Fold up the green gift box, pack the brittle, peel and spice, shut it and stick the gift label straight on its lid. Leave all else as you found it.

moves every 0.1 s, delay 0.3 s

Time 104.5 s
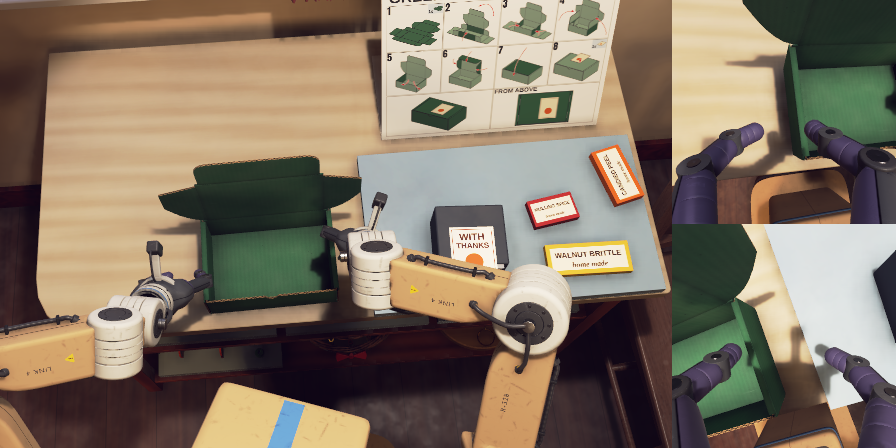C568 R513817366496592539593518467075t500454646i500545647e562741315 L438815349512584553599485502035t500526646i500475646e384743295

R529495501486530504500e492498500 L481489475495505491500
R528496501486529503500e488500503 L482490476495506490500
R530497501487527501500e486500504 L482490476495506490500
R530498501489523500500e486502505 L483491477495505491500
R519498500494513500500 L490494485496503495500
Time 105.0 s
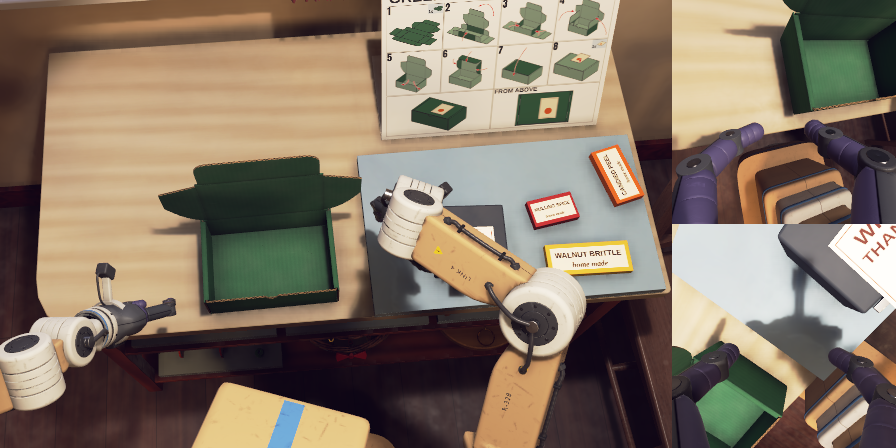C568 R529815367499599513558511419078t500453646i500547646e565741315 L428810336532584545594467495035t500526646i500475646e361751279

R507499499498504499500 L498497494498501498500
hold
hold
B500499499
B503493494
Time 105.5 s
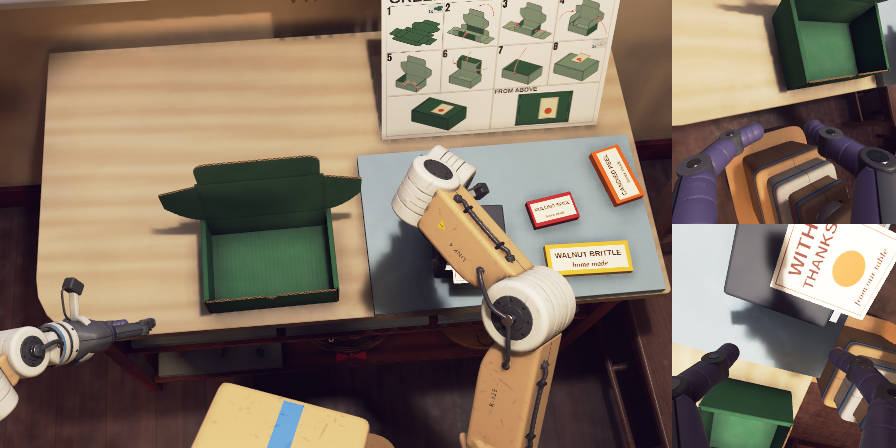C568 R539814368500600500533500406078t500453646i500547646e561742316 L423807328544581538589456492035t500526646i500475646e350761268

B509482485
B514469474
L504498501500500501500 B518459466
B522451460
B524446455
